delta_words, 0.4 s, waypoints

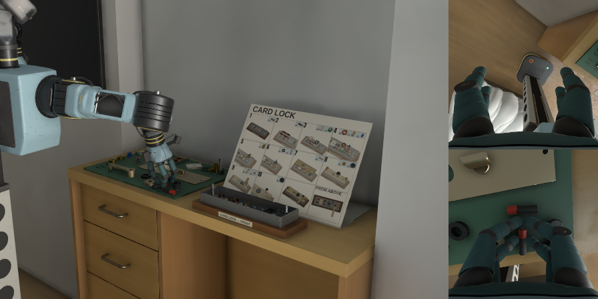R -187 585 1692, 19 97 15, 63 0 -77, 3, tips 19 -9 130, 19 10 130, -19 12 131, -19 -15 131. L -744 356 1985, 0 100 0, 98 0 -17, 112, tips 19 66 131, 19 -66 131, -19 -66 131, -19 66 131. Base. Camera 613, 0 27 96, 100 0 0

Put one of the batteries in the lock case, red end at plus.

R up 4 near 2 tipaway 0 open 1t500499501i500499500m500499500r500505500 L right 1 up 1 cw 1 B500500500
